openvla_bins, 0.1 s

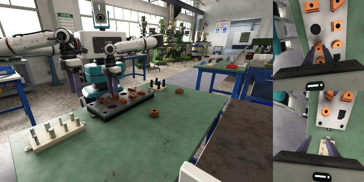R -299 8 637, 3 93 36, 73 23 -65, 64. L -142 14 785, 3 93 36, 73 23 -64, 36. Base. Camera 1184, -2 -93 -36

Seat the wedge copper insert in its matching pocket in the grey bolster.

128 128 128 128 128 128 128 128 131 129 128 128 128 51 128 128 128
